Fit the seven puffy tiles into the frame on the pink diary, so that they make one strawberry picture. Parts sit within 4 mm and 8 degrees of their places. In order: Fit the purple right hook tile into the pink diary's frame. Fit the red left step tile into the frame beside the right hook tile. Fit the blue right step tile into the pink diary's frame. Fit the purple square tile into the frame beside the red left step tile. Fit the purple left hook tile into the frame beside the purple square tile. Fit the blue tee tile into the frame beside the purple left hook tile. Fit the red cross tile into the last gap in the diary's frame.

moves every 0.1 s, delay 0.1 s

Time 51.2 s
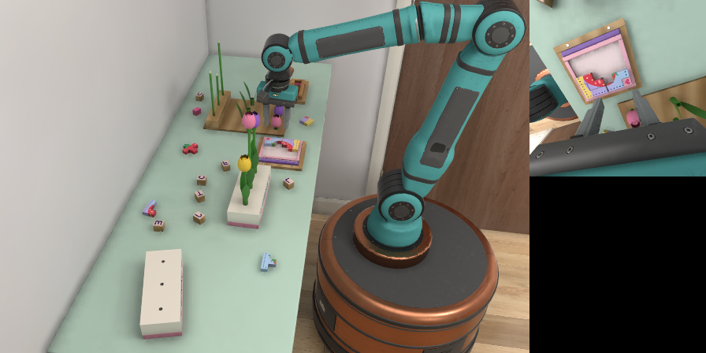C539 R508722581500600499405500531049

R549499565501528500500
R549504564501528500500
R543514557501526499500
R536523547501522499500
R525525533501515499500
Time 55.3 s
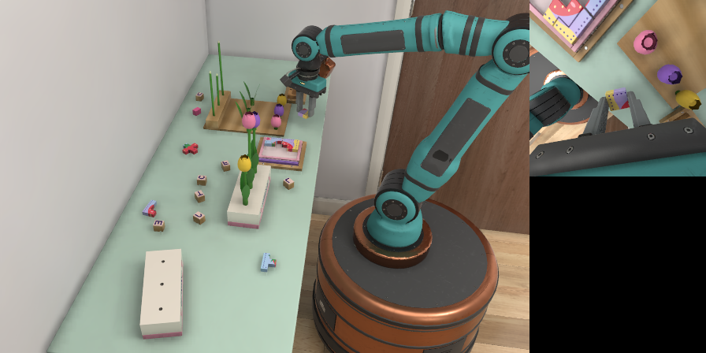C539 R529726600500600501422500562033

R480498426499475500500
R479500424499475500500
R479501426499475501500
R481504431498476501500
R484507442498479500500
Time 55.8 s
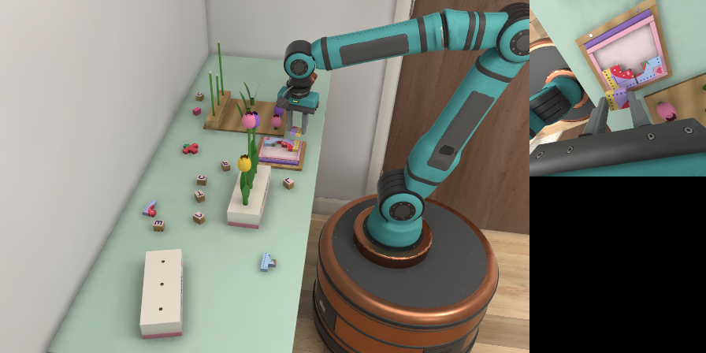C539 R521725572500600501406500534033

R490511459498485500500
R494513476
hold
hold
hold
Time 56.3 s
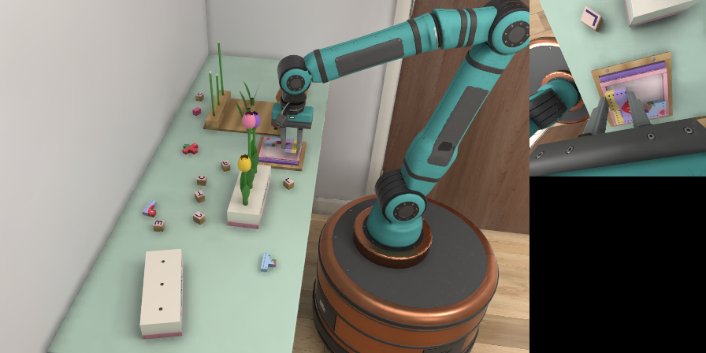C539 R517729560500600500402500518033

R501500499
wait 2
R501502500501499500500
R501505500
R501509500
R501512499500499500500
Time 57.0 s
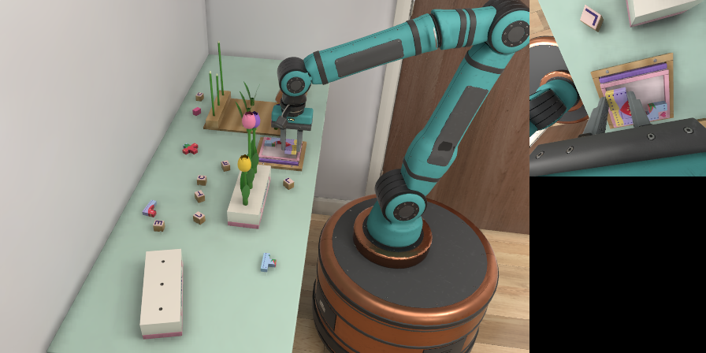C539 R517730559500600500402500518033

R502511498
R502509498
R503505498
hold
hold
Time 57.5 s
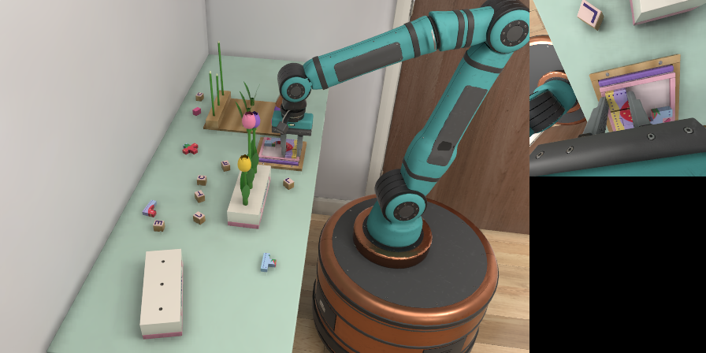C539 R517734559500600500401500517033

R501499499
hold
hold
R501499500500500500510
R501499500500500500505
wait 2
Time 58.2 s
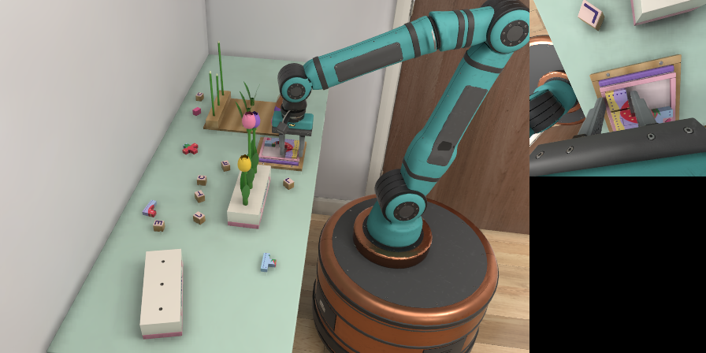C539 R517734559500600500401500517038

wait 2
R501492499
R501483499
R501467499
R500453500500500501510
R497441499
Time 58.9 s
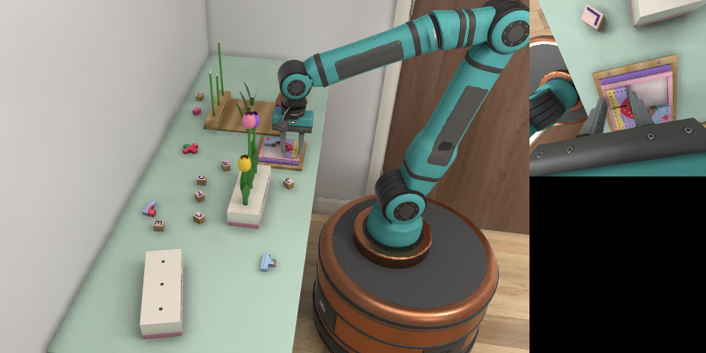C539 R517730559501600500401501517038

R493436498
R482434494500501500500
R469437489500502499500
R451447483500503499500
R436460477500503500500
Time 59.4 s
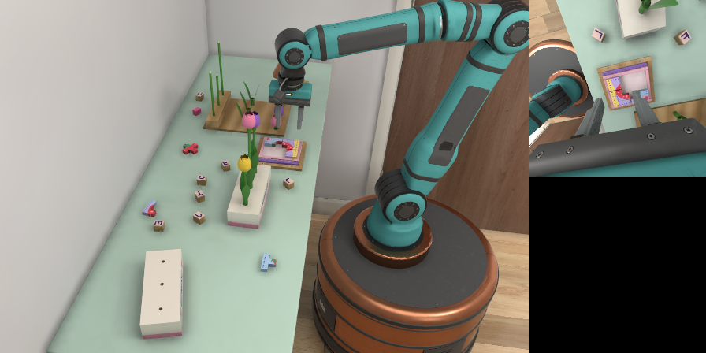C539 R513707558500600500402500518048

R424476471500503500500
R418488465500504500500
R415496461500504500500
R416499458499504500500
R417500455499504501500
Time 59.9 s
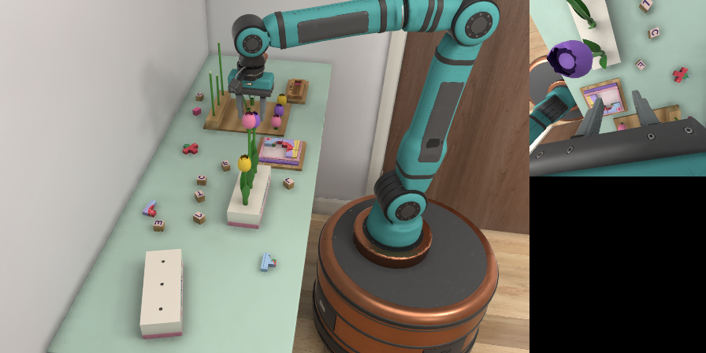C539 R485697548500600501402500522048

R419500452499504501500
R421505449500504501500
R423512447
R425525444500503500500
R428538443499504500500
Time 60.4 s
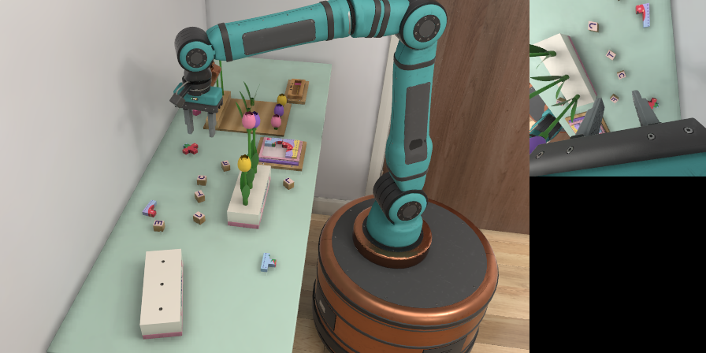C539 R453698530500600501404500527048

R433552444499504500500
R441562447499504501500
R452563455
R464558464499502501500
R477544477499502501500
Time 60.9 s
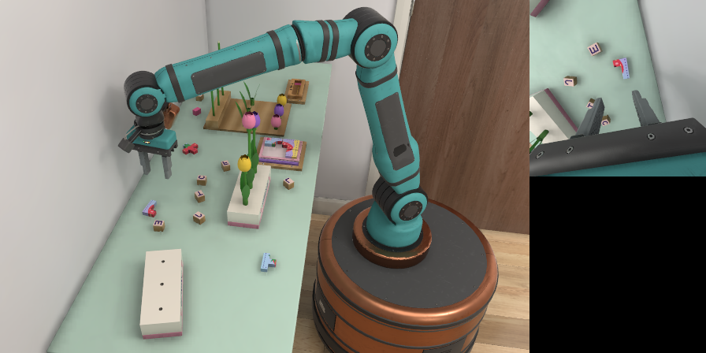C539 R427717509501600500405501531048

R488531487
hold
R499507498
hold
R501500500
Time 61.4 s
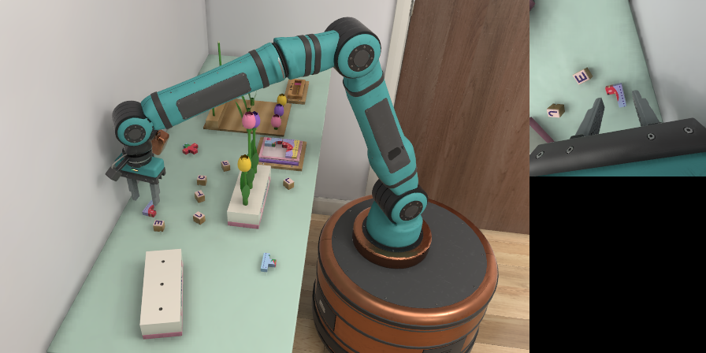C539 R421729503500600500406500533048

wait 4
R501498501
hold
hold
R503502500
R505507499
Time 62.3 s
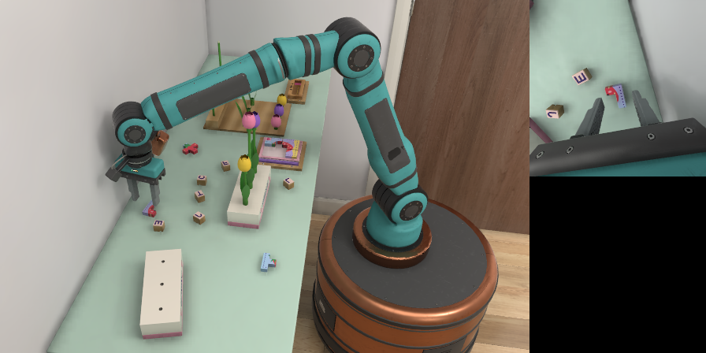C539 R421730503500600500406500533048

R506514498
R505518498
R503519499
R502517500
R502510500
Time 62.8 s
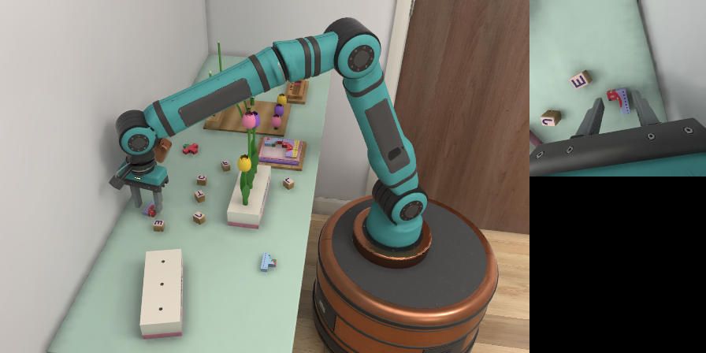C539 R422736503500600500406500533048

hold
hold
R501499501500500500481
R501499501
hold
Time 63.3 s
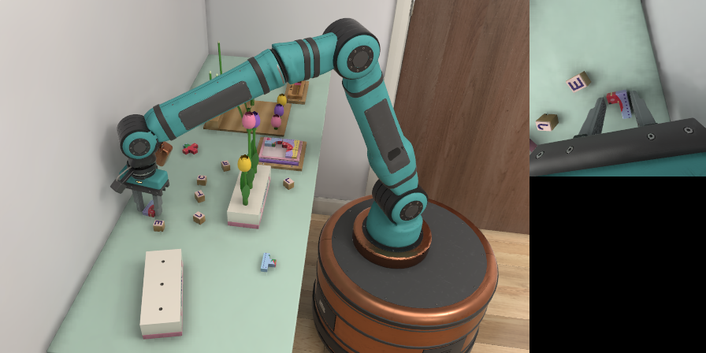C539 R422738503500600500406500533033

hold
hold
R501499500500500500495
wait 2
R501491500500500500507
R502480501
R504462505500498500500
R507446511500494500500
R513434524500486500500
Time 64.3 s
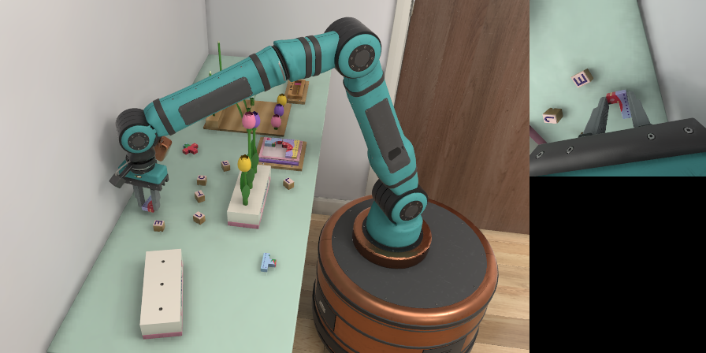C539 R423730504500600500405500531033

R522430538500478500500
R534435555500469501500
R545446567500463500500
R556463574500460500500
R563479575501458500500
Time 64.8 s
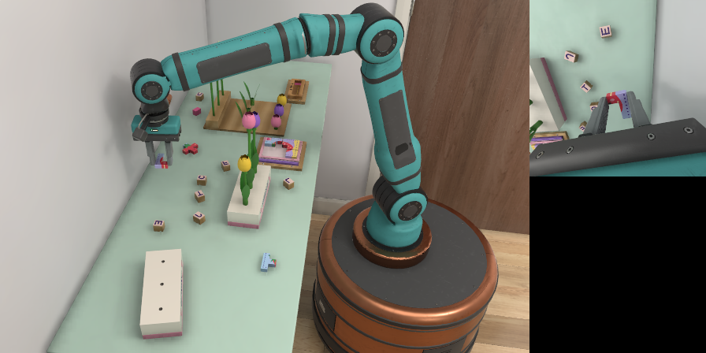C539 R433708520500600499400500498033

R571491571501458500500
R576496567501457500500
R582498560501457500500
R587499554500457500500
R591504546500457500500
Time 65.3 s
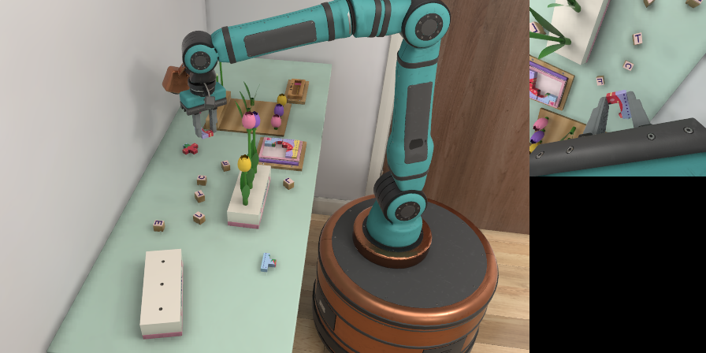C539 R461705546500600500417500445033

R594511539500457500500
R593526531500458500500
R589540524501459500500
R576551517501463500500
R561555511500469500500
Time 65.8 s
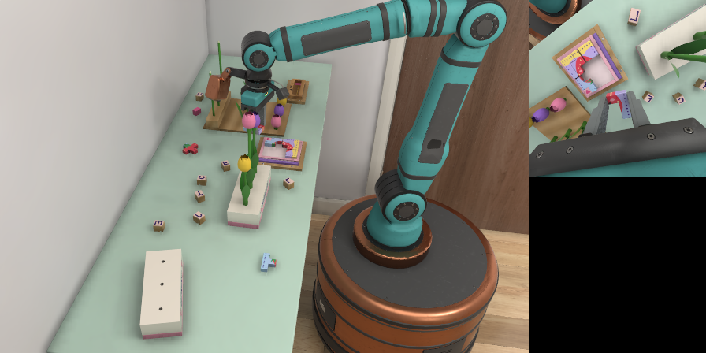C539 R496713559500600500459500409033

R541547506500479500500
R524535503500488500500
R512519501500494500500
hold
hold
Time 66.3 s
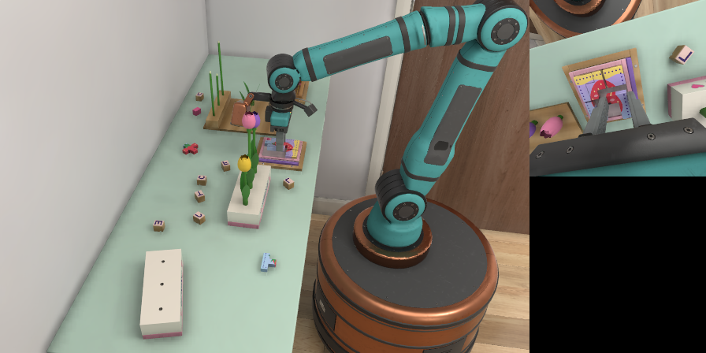C539 R509729561500600500482500402033

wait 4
R501500499
hold
hold
R500502499
R500505499500501500500
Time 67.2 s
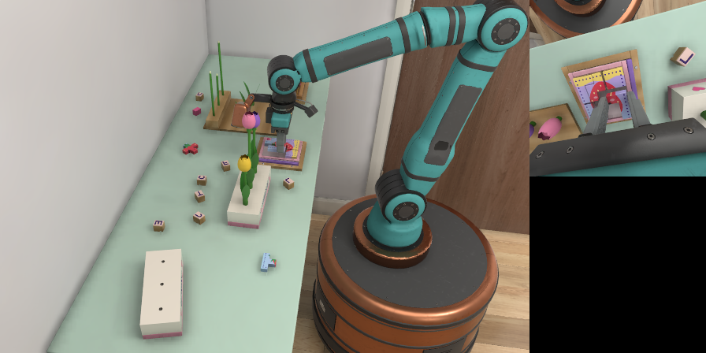C539 R510729561500600500483500402033

R500510500
R501512500
R502511499
R503508497
hold
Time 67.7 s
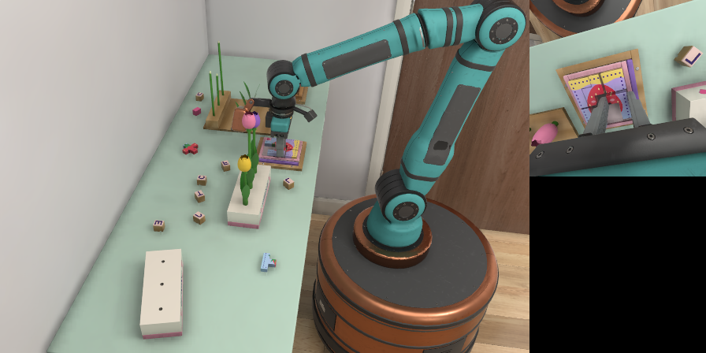C539 R510733560500600500482500402033

R502502498
hold
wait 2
R501500499500500500510
R501500498500500500505
hold
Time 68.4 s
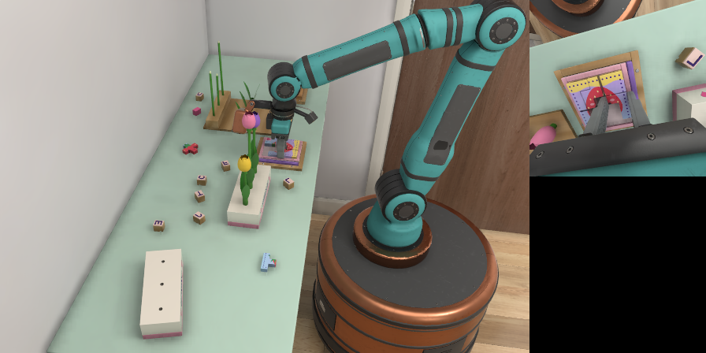C539 R510734560500600500482500402037

R501499499
hold
hold
R501492500
R502485499500501500500
R505478494500505500500
